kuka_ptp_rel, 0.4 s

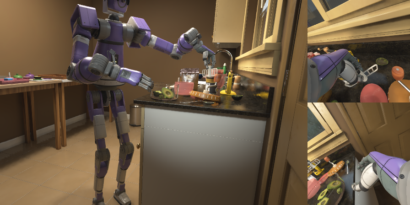R joints 36 18 -2 83 77 -71 9, 519 -98 1004, -18 86 -47, 98 20 0, 48, tips 15 15 124, 21 79 126, 4 78 125, -12 79 121. L joints 58 60 -36 107 32 -102 99, 502 397 1090, 25 -8 -97, -33 -94 -1, 12, tips 15 -32 124, 24 -57 125, 7 -61 126, -10 -43 56. Torso joints 518. Base. Camera 1251 -650 1099, -76 63 -19, 63 78 4

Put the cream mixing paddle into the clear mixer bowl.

R: PTP_REL {A1 -0.04, A2 0.01, A3 0.00, A4 0.08, A5 -0.01, A6 0.00, A7 0.03}
R: GRIP(48.1)
L: PTP_REL {A1 -4.61, A2 4.16, A3 1.94, A4 11.01, A5 5.43, A6 5.95, A7 -5.24}
L: GRIP(0.0)
